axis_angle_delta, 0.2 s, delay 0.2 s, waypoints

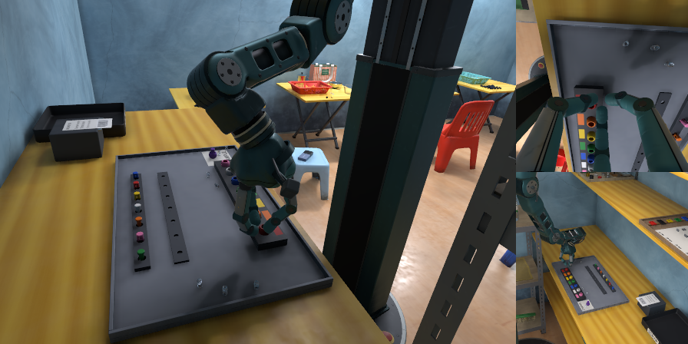R 410 159 58, 0 0 -100, 77 -64 0, 13, tips 0 -16 151, 12 7 151, -12 7 151. Base. Camera 671 536 394, -50 -74 -46, -84 54 5

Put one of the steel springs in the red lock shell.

position: 2.9 2.0 0.0; rotation: 0.00 0.00 -1.00 32.1; gripper: 0.0; thumb: 0.0 0.3 -0.1; index: -0.3 -0.2 -0.1; middle: 0.3 -0.2 -0.1
base: 0.0 0.0 0.0
